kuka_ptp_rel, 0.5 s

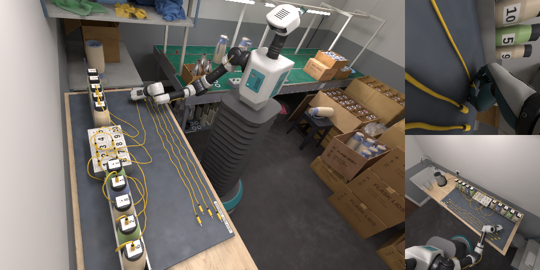R joints 10 29 81 -19 -69 16, 435 -571 14, -27 -58 -77, 90 -43 1, 0, tips 17 37 105, 19 60 106, 7 44 65, -10 41 58, -21 41 52. Torso joints 427. Base. Camera 1065 404 870, -62 -39 -68, -68 70 21

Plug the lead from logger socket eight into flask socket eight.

PTP_REL {A1 0.46, A2 5.07, A3 9.55, A4 7.59, A5 -8.14, A6 2.78}
SET_thumb({thumb_x -0.5, thumb_y -4.1, thumb_z 2.7})
SET_index({index_x -1.1, index_y 4.3, index_z 2.7})
SET_middle({middle_x 0.0, middle_y 1.5, middle_z -2.0})
SET_ring({ring_x -0.4, ring_y 0.9, ring_z -1.1})
SET_little({little_x -0.2, little_y 0.6, little_z -1.1})
